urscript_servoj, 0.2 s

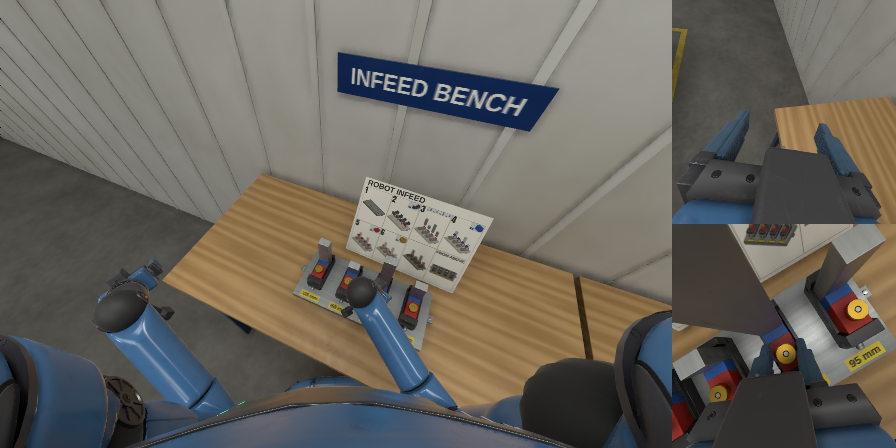R joints -30 -10 115 -29 -97 72, 406 -150 83, 33 -36 -87, -74 -67 0, 35. L joints 43 -10 138 0 -75 4, 393 508 264, 58 55 -60, 71 -70 5, 94. Torso joints 783. Base. Camera 105 -1 851, 61 -2 -80, -3 -100 0
servoj([-0.5246, -0.1723, 1.9998, -0.5033, -1.6924, 1.2584]) # right
rq_move(160) # right
servoj([0.7505, -0.1696, 2.4009, -0.0017, -1.3016, 0.0659]) # left
rq_move(0) # left
set_torso([0.783])
set_base([0.000, 0.000, 0.0000])

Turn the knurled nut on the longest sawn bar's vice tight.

servoj([-0.4419, -0.2998, 2.1035, -0.3701, -1.4371, 0.7922]) # right
servoj([0.7499, -0.1676, 2.3979, -0.0024, -1.3014, 0.0664]) # left
set_base([0.000, 0.000, -0.0002])
